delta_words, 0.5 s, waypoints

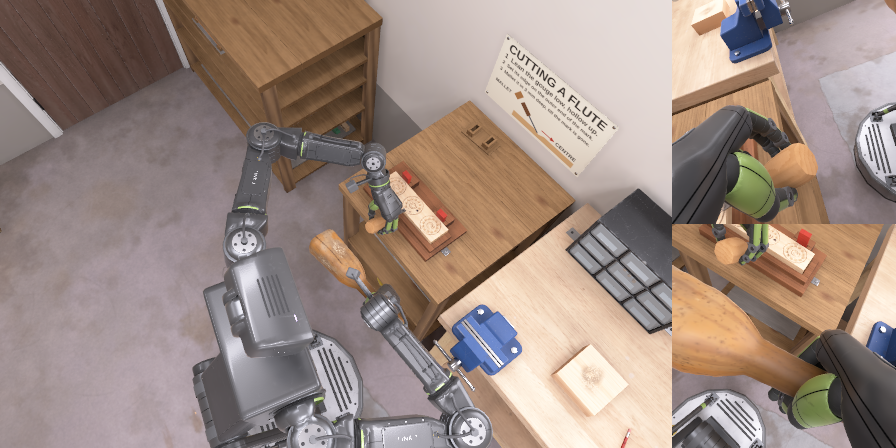R 56 1243 339, -40 91 -2, 71 32 62, 0, tips 13 49 119, 21 42 122, 6 35 117, -11 44 118, -27 46 108. L 89 1305 596, -26 96 -12, -70 -10 71, 31, tips 7 -24 124, 22 -69 125, 5 -70 125, -10 -43 56, -22 -41 51. Base. Camera 2278, -2 91 42, 100 2 0

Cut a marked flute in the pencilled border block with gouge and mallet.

R up 2 tipaway 1 tipleft 1t510529483i496469477m500500500r500500500l500500500 L down 2 close 15t511449474i498527490m500527487r500500500l501501501 B500500500
